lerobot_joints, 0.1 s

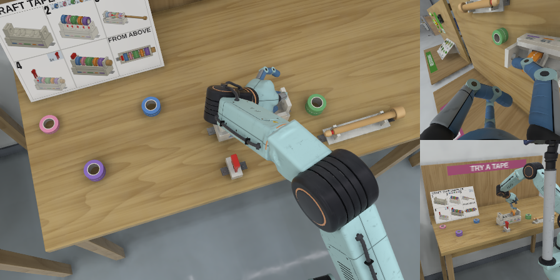R joints -17 39 85 -60 69 -8, 588 -21 186, 21 -76 -61, 59 60 -54, 73, tips 0 28 103, 45 26 147, -45 26 147. Torso joints 292. Base. Camera 173 313 1189, 32 -11 -94, -29 -96 1
{"j1.pos": -17.2, "j2.pos": 38.7, "j3.pos": 85.1, "j4.pos": -60.3, "j5.pos": 68.8, "j6.pos": -7.8, "grip.pos": 51, "thumb_x.pos": 0.0, "thumb_y.pos": 28.5, "thumb_z.pos": 102.6, "index_x.pos": 45.0, "index_y.pos": 26.2, "index_z.pos": 146.9, "middle_x.pos": -45.4, "middle_y.pos": 26.1, "middle_z.pos": 146.8, "t1.pos": 291.6, "forward.pos": 0.0, "left.pos": 0.0, "turn_left.pos": 0.0}

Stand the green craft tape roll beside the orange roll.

{"j1.pos": -16.0, "j2.pos": 35.0, "j3.pos": 89.8, "j4.pos": -61.8, "j5.pos": 64.9, "j6.pos": 1.8, "grip.pos": 51, "thumb_x.pos": 0.0, "thumb_y.pos": 28.6, "thumb_z.pos": 102.1, "index_x.pos": 44.4, "index_y.pos": 26.0, "index_z.pos": 146.9, "middle_x.pos": -45.7, "middle_y.pos": 26.6, "middle_z.pos": 147.0, "t1.pos": 291.6, "forward.pos": 0.0, "left.pos": 0.0, "turn_left.pos": 0.0}
